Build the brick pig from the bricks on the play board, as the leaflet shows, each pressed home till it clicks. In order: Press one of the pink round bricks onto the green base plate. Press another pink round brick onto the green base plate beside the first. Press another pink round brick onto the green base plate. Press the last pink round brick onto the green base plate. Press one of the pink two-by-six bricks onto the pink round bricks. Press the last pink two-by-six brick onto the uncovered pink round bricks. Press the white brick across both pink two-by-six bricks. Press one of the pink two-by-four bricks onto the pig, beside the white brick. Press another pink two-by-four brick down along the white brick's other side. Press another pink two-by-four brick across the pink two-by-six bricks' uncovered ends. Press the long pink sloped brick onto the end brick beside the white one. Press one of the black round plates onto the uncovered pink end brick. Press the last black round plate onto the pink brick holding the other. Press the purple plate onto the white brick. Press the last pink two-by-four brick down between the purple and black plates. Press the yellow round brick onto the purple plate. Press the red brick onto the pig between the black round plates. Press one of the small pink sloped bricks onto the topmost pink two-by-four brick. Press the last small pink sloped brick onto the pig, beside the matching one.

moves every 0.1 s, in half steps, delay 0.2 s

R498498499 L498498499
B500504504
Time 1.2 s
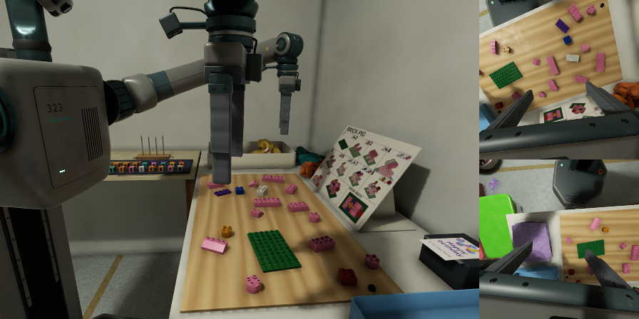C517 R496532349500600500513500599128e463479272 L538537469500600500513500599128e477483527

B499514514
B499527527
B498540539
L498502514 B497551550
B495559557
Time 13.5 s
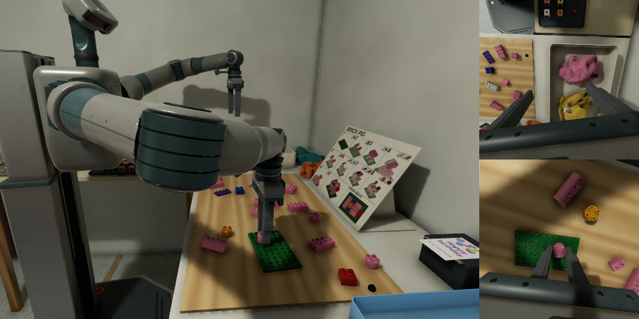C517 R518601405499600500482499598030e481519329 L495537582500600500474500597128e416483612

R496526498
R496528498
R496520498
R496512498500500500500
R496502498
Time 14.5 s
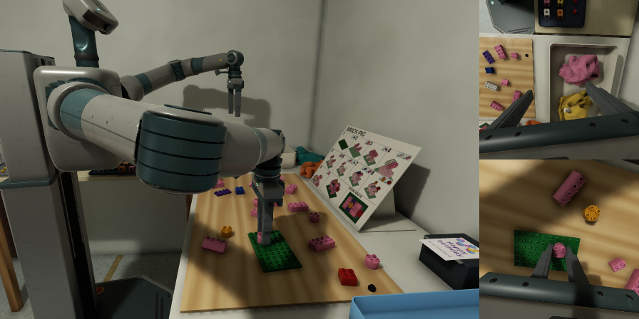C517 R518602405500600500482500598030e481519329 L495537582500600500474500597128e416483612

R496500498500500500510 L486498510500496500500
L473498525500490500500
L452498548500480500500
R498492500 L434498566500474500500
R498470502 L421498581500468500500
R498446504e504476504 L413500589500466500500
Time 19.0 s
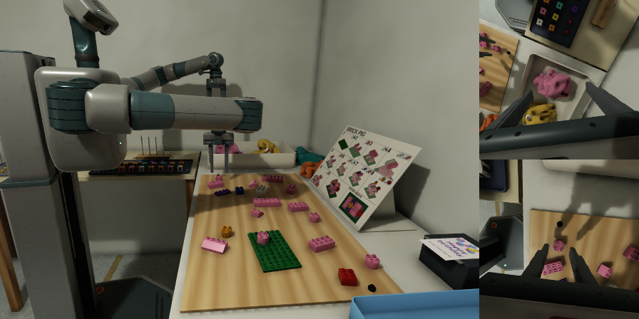C517 R479594523500600500600500503050e504521442 L470537608500600500442500581128e388491622

R498546498
R498530498
R498514498502500500468
hold
hold
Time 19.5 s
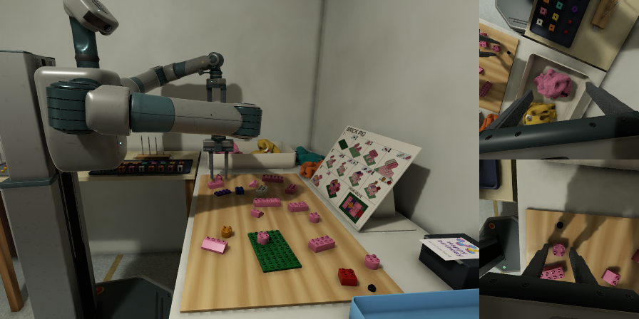C517 R479603523500600500600500502049e503526442 L470537608500600500442500581128e388491622

hold
hold
hold
R498480496
R500462494500502500500
R505444480500506500500
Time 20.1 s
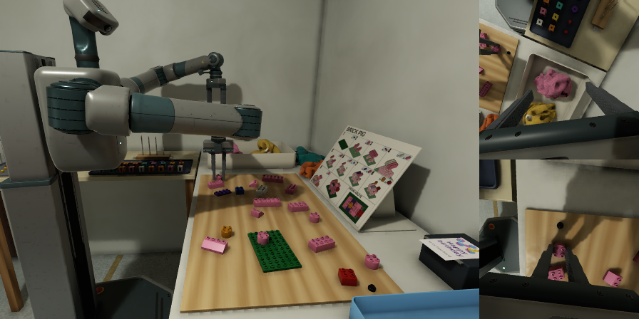C517 R479602523500600500600500502030e503526442 L470537608500600500442500581128e388491622

R515438459500514500500
R528442427500524500500
R539452399498534500500
R548466374498542502500
R553474360498546502500
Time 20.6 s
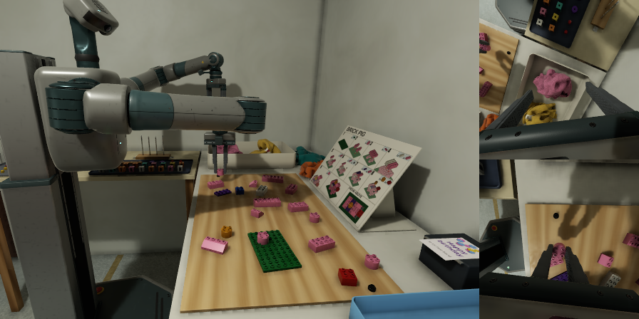C517 R483591513501600501600499490030e507520431 L470537608500600500442501581128e388491622

R557482352500548500500
R557488350500550500500
R555494352498550500500
R555496352498550500500e491492352
R557500352498550500500
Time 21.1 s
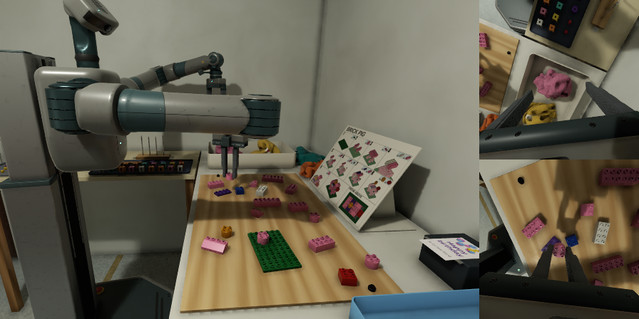C517 R495588484500600501590500457030e511518400 L470537607500600500442500581128e388491622

R557500352500550500500
R557504350500550500500
R557504350498550500500
R557504350498550500500
R557506352498550500500e444500374
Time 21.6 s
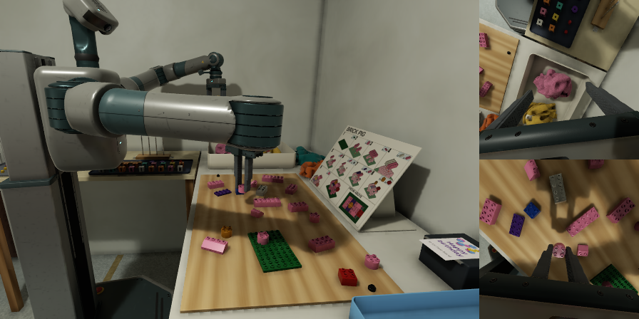C517 R507588453500600501569500428030e505518368 L470537607500600500442500581128e388491623

R557506352500550500500e438498380
R555508352500548500500e434496386
R551508360500546500500e437496402
R548508374498542500500
R539508397498534498500
